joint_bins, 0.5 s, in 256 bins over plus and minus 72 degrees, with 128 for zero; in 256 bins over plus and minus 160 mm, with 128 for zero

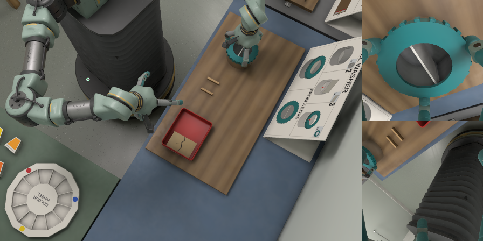R joints 101 53 -85 97 -90 97 -13, 493 -199 226, 0 51 -86, -87 -43 -25, 142, tips 0 -82 147, 71 41 147, -71 41 147. L joints 102 32 -110 85 -106 93 -145, 561 191 84, 1 0 -100, -98 -21 0, 108, tips 0 63 147, 51 -31 146, -56 -28 147. Torso joints 290. Base. Camera 835 -451 1397, -19 21 -96, 74 67 0

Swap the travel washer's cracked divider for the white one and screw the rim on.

128 128 128 128 128 128 128 255 128 128 128 128 128 128 128 128 128 129 128 127 128 129 127 111 166 128 128 128 128 128 128 128 128 128 128 128 128 128
